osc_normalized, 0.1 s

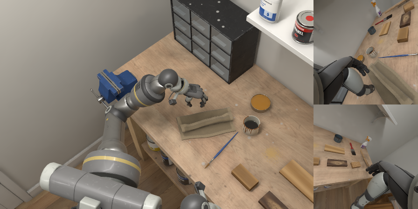R 535 19 338, 0 0 -100, 100 0 0, 81, tips 13 -10 103, 18 89 104, 3 90 105, -11 90 102, -24 88 86. L 405 539 162, 0 0 -100, -99 -14 0, 31, tips 12 -17 104, 20 -61 105, 6 -61 105, -9 -34 56, -18 -33 50. Camera 475 -273 1444, -15 53 -84, 99 11 -11

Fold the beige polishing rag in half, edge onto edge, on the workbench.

[0.000, 0.000, 0.000, 0.000, 0.000, 0.000, -1.00, 0.000, 0.000, 0.000, 0.000, 0.000, 0.000, 0.000, 0.000, 0.000, 0.000, 0.000, 0.000, 0.000, 0.000, 0.000, 0.003, 0.005, -0.019, -0.005, -0.014, -0.057, 0.39, 0.000, -0.019, 0.000, 0.000, 0.025, 0.000, 0.000, 0.024, 0.000, 0.000, 0.000, 0.000, 0.000, 0.000, 0.000]
